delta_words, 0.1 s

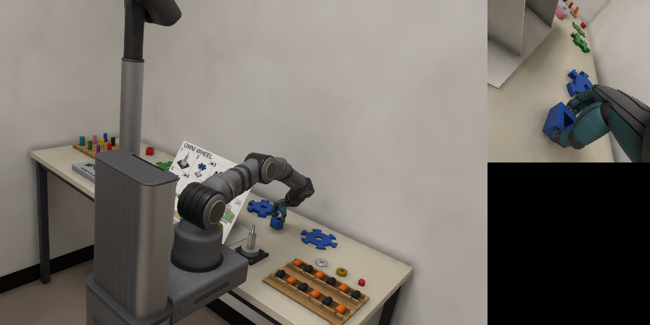R 237 757 1503, 0 100 -1, -47 1 88, 33, tips 13 18 104, 17 63 105, 3 63 105. Base. Camera 1597, 4 33 94, 99 -13 0

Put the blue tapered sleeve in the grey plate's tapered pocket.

R left 7 up 53 away 2 cw 1 close 15t502520494i500484496m500492498 B500500500
